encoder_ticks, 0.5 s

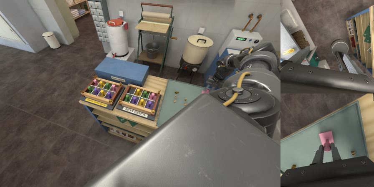R joints 58 83 -113 50 -40 28 -41, 223 -820 936, 0 0 -100, -92 -38 0, 24. L joints -15 134 20 108 -74 39 127, 415 480 1359, 0 0 -100, 0 -100 0, 110. Torso joints 919. Base. Head -36 53. Camera 110 -44 1607, 49 -36 -80, -59 -81 0
2706,2992,757,2621,1596,2371,1586,24,1876,3570,2274,3276,1206,2495,3498,110,919,0,0,2048,1637,2648

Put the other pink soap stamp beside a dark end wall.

2904,3102,902,2724,1276,2200,1443,18,1875,3570,2274,3275,1207,2495,3498,110,919,0,0,2048,1637,2648
